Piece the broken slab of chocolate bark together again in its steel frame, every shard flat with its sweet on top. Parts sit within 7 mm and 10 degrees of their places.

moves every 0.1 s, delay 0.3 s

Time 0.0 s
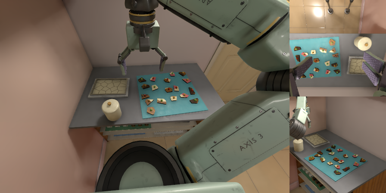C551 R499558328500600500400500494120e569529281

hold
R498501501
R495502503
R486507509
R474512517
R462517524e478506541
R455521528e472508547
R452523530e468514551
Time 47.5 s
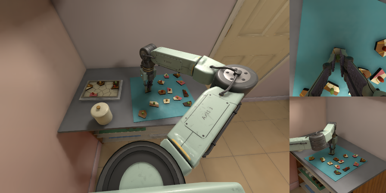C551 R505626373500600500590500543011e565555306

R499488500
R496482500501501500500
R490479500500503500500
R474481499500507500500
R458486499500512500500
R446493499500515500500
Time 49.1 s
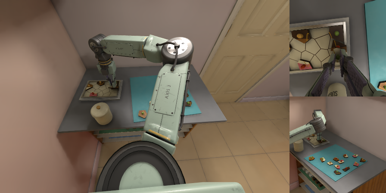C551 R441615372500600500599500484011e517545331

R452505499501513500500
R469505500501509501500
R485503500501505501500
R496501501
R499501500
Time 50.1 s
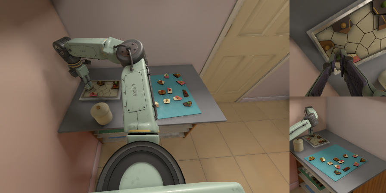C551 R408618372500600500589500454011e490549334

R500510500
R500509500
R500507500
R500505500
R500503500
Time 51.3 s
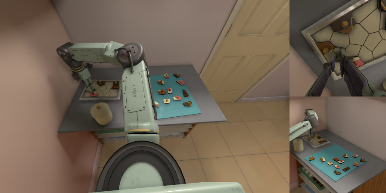C551 R408624372500600500589500454011e490552335

hold
R500497500500500500490
R500493500
R502488499
R506483497
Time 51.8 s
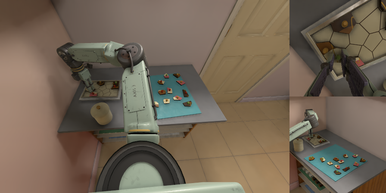C551 R408624372500600500589500454017e490552335

R516483492500499500515
R532487485500498500500
R545492477499497500500e552495497
R555496472499496500500e562503495
R559500470499496500500e565504490
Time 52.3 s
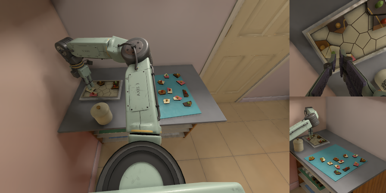C551 R416616368500600501589501455013e499546333

R560500469499496499500e564511487
R561500469499496499500
R561501470499496500500
R560501469499495499500
R562501468499495499500
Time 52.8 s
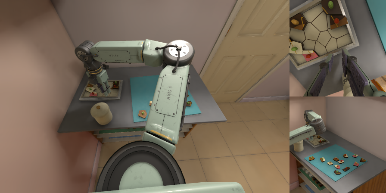C551 R447615352500600501592501462023e534548326

R561502469499496499500e556505456
R561504469499496499500e553510451
R556506471499496499500
R550508474499497500500
R538509481499497500500
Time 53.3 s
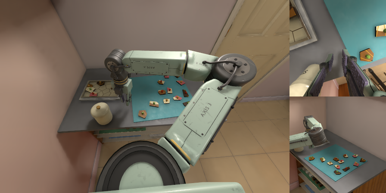C551 R480616335500600501595501470023e565549303

R522508489
R510506495
hold
hold
hold
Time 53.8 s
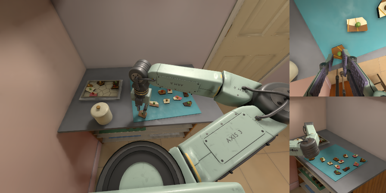C551 R497619326499600501596501473023e578554285

R500504500
R501509500
R501512500
R500511499500500500496
R500509499
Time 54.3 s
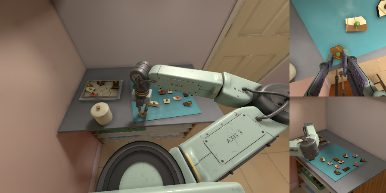C551 R497621326500600500596500473023e578554285

R500505500
hold
hold
R500500500500500500490
hold
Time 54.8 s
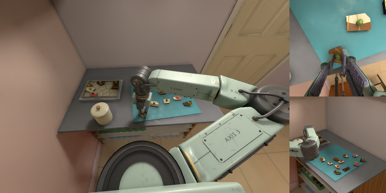C551 R497625325500600500596500473019e578556285

hold
hold
hold
R500500500500500500497
hold
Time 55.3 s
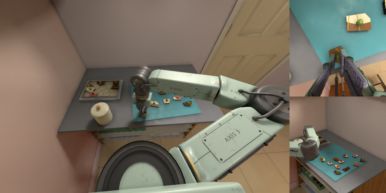C551 R497625325500600500596500473011e578556285

hold
R500495500
R499489501500499500500
R497482503500497500500
R492478505500493500500
